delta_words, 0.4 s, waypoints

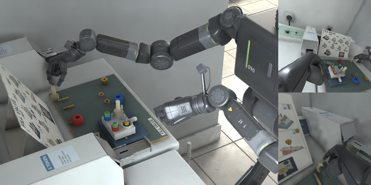R -372 1055 1534, -23 87 -44, -88 0 47, 12, tips 15 28 124, 16 67 125, 6 43 74, -10 40 66, -21 39 60. L 43 927 1184, -43 58 69, 85 0 53, 6, tips 15 -31 124, 15 -63 126, 6 -43 74, -10 -40 66, -21 -39 59. Base. Camera 1141, -2 59 81, 100 3 0

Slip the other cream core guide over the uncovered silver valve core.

R left 8 down 16 near 9 tipnear 1 tipleft 1 open 1t500500500i500500500m500500500r500500500l500500500 L right 0 tipnear 1 open 1t500500500i500500499m501500499r500500500l500500500 B500501500
